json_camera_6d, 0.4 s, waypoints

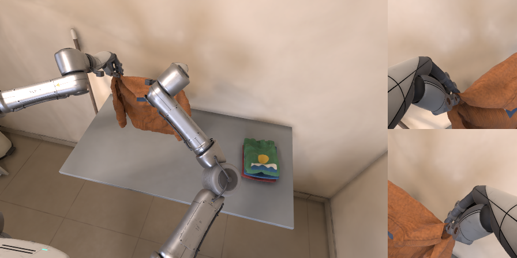R -73 -176 943, -6 37 93, 12 -92 37, 0, tips 19 52 131, 25 63 136, 7 60 135, -11 55 131. L -314 -223 975, 16 41 90, -32 88 -35, 0, tips 19 -51 132, 24 -64 137, 6 -59 136, -11 -54 132. Base. Camera 1104, 1 -62 -79
{"right": {"position": [-0.073, -0.176, 0.943], "rotation": [-0.991, -0.132, -0.009, 0.119, -0.920, 0.373], "gripper": 0.000, "thumb": [0.019, 0.052, 0.131], "index": [0.025, 0.063, 0.136], "middle": [0.007, 0.060, 0.135], "ring": [-0.011, 0.055, 0.131]}, "left": {"position": [-0.314, -0.223, 0.975], "rotation": [0.936, 0.231, -0.267, -0.316, 0.884, -0.345], "gripper": 0.000, "thumb": [0.019, -0.051, 0.132], "index": [0.024, -0.064, 0.137], "middle": [0.006, -0.059, 0.136], "ring": [-0.011, -0.054, 0.132]}, "base": [0.000, 0.000, 0.000]}

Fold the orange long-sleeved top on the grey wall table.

{"right": {"position": [-0.072, -0.177, 0.946], "rotation": [-0.991, -0.132, -0.009, 0.119, -0.920, 0.374], "gripper": 0.000, "thumb": [0.022, 0.078, 0.117], "index": [0.021, 0.041, 0.126], "middle": [0.006, 0.050, 0.130], "ring": [-0.011, 0.055, 0.131]}, "left": {"position": [-0.313, -0.224, 0.978], "rotation": [0.936, 0.231, -0.267, -0.316, 0.883, -0.346], "gripper": 0.000, "thumb": [0.022, -0.078, 0.117], "index": [0.021, -0.038, 0.125], "middle": [0.006, -0.049, 0.130], "ring": [-0.011, -0.054, 0.132]}, "base": [0.050, -0.002, 0.000]}
